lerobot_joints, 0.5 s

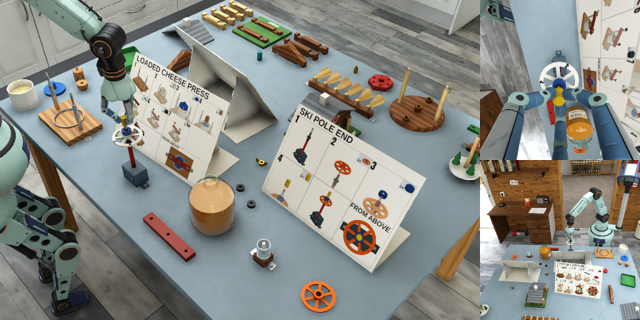R joints 41 16 107 6 52 -21, 340 -296 249, 0 0 -100, 92 -39 0, 12, tips 0 -15 146, 10 7 144, -11 8 145. Torso joints 286. Base. Camera 41 -1421 1169, 37 61 -70, 85 -52 0
{"j1.pos": 40.9, "j2.pos": 16.2, "j3.pos": 106.8, "j4.pos": 6.0, "j5.pos": 51.9, "j6.pos": -21.4, "grip.pos": 8, "thumb_x.pos": 0.0, "thumb_y.pos": -15.3, "thumb_z.pos": 145.7, "index_x.pos": 10.4, "index_y.pos": 6.6, "index_z.pos": 144.0, "middle_x.pos": -11.4, "middle_y.pos": 7.9, "middle_z.pos": 144.7, "t1.pos": 285.8, "forward.pos": 0.0, "left.pos": 0.0, "turn_left.pos": 0.0}

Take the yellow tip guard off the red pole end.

{"j1.pos": 41.1, "j2.pos": 15.0, "j3.pos": 105.7, "j4.pos": 5.8, "j5.pos": 54.0, "j6.pos": -21.3, "grip.pos": 0, "thumb_x.pos": 0.0, "thumb_y.pos": -2.3, "thumb_z.pos": 138.8, "index_x.pos": -1.3, "index_y.pos": -1.5, "index_z.pos": 136.3, "middle_x.pos": 1.4, "middle_y.pos": -2.0, "middle_z.pos": 135.9, "t1.pos": 285.9, "forward.pos": -0.1, "left.pos": -0.2, "turn_left.pos": 0.0}
